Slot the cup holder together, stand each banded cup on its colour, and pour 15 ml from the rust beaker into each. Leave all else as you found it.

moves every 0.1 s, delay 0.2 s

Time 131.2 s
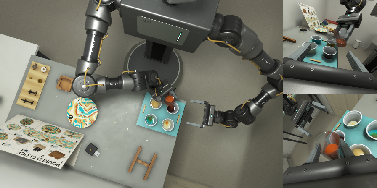C582 R539798279560570462424536446056e435734289 L564798263403514519519500598110e664752298

R480507512518500496500
R482506510519500497500
R484505509519500497500
R487503508518500496500
R490501506518500496500
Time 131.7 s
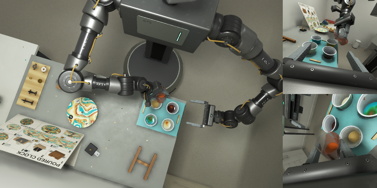C582 R529802285565575487427556462056e423734294 L563798263403514519519500598110e664752298

R493500503519499496500
R497500501519500496500
R499499500519500496500
R500498500518500497500
R500496499519500497500
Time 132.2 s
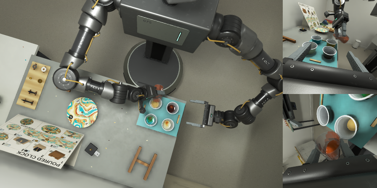C582 R526803287570571509431570482056e419735296 L563798263403514519519500598110e664752298

R500497499519500496500
R499497499517500496500
R499498499511500498500
R500499499504500499500
hold
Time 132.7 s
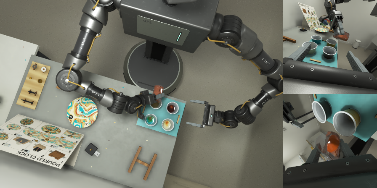C582 R525801286574560531435576505056e422738295 L563798263403514519519500598110e664752298

hold
hold
hold
hold
hold
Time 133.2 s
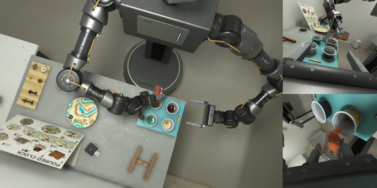C582 R525801286574560532436576506056e422738295 L563798263403514519519500598110e664752298

hold
hold
hold
hold
hold
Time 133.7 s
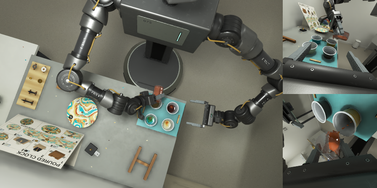C582 R525801286574560532436576506056e422738295 L563798263403514519519500598110e664752298

hold
hold
R500500501499500500500
R500501501493500502500
R500501502486500503500
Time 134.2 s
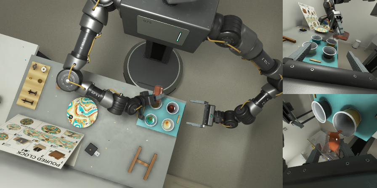C582 R525801286574560532436576506056e422738295 L563798263403514519519500598110e664752298

R500502502482500504500
R500502502481500504500e495491500
R500502501481500504500
R500501501481500503500
R500499500482500503500
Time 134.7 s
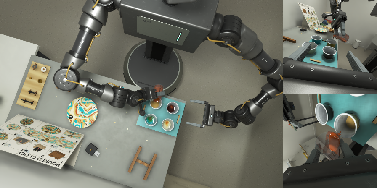C582 R526802287570570514431571486056e420736296 L563798263403514519519500598110e664752298

R499498499482500504500
R499496498481500504500
R500495497481500504500
R499493497482500504500
R499492496482500504500e503496497
